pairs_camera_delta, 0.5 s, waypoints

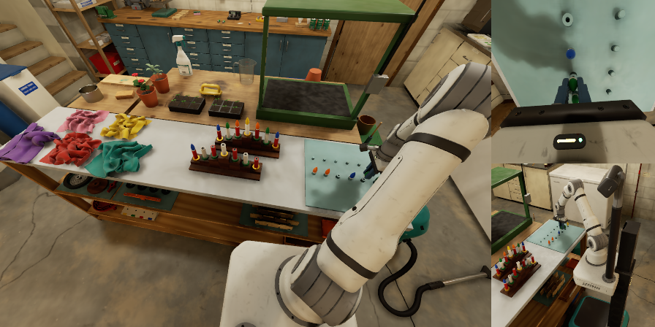R 527 47 787, 0 62 78, 19 -77 61, 16. Base. Camera 707, 0 -62 -79

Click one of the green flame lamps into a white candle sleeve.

position x=-89 y=-56 z=-51 rotation rx=+0.1 ry=+0.1 rz=-0.1 grip=-16
